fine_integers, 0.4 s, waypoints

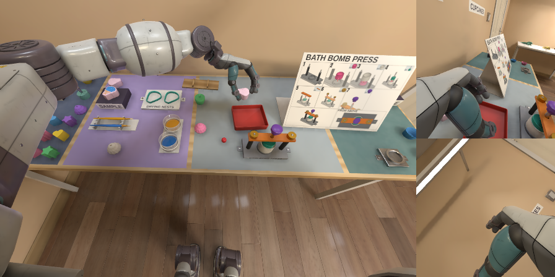R 528 -435 654, 63 78 5, 76 -62 20, 119, tips 21 -14 152, 30 130 154, 6 130 155. L 693 -109 147, -51 -39 -77, -60 80 0, 55, tips 21 -20 153, 34 -96 155, 9 -96 155. Base. Head 4 59. Camera 192 6 590, 52 4 -85, 8 -100 0
52814,-43469,65450,-16105,-9787,-18538,11900,2131,-1357,15191,2994,12958,15361,575,13027,15451,69278,-10948,14717,7838,-23380,2891,5548,2128,-2009,15322,3356,-9618,15453,921,-9575,15456,0,0,0,784,10238

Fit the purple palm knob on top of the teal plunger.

52795,-43502,65420,-16126,-9770,-18522,11900,2124,-1353,15192,2996,12954,15362,572,13023,15453,69360,-10906,14513,7868,-23361,2918,5532,2144,-1934,15304,3353,-9631,15449,925,-9617,15456,-19,-7,-7,783,10235
